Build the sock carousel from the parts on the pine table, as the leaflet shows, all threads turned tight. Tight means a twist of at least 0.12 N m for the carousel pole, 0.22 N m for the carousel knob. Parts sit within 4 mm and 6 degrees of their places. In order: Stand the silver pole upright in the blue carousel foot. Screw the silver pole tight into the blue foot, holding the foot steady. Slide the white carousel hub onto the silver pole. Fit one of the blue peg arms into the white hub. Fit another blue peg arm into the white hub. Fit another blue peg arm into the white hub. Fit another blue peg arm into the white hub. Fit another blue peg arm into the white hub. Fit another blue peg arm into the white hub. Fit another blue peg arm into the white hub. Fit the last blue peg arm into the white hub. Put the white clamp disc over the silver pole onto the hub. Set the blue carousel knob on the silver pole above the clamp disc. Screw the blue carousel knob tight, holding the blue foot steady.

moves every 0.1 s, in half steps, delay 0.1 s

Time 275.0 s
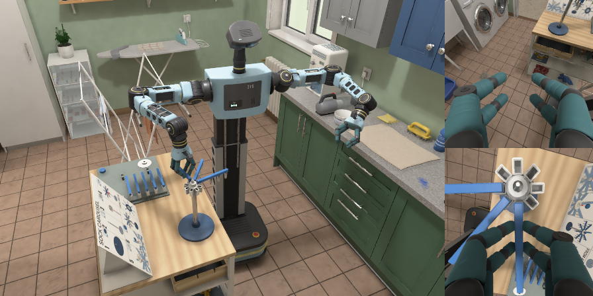C535 R458720514507599490418500442005t519489630i519511630m481511630r481489630e404662578 L638708555447564445428500570034t518525631i519475631m481475631r481525631e645668658

R500512500
R500510500t500519490m500469479
R500506500
hold
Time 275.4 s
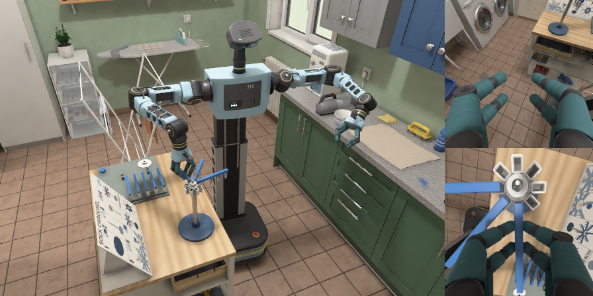C535 R458722514507599490418500442005t519489630i519511630m481511630r481489630e404662577 L638708555447564445428500570034t518525631i519475631m481475631r481525631e645668658

hold
hold
R504500502500508500500
R509498506500516497500
R513498508500524497500
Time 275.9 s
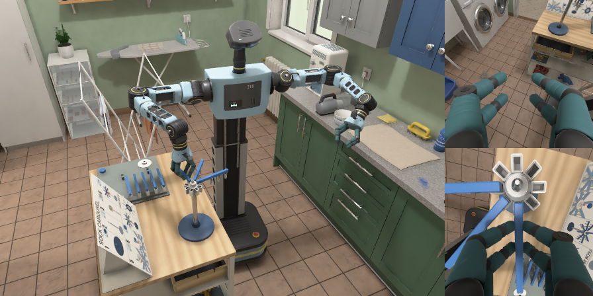C535 R458722515507599490417500444005t519489630i519511630m481511630r481489630e404662577 L638708555447564445428500570034t518525631i519475631m481475631r481525631e645668658

R516498508499526498500
R519498509500534500500
R524498510500540500500
R527498510500546500500
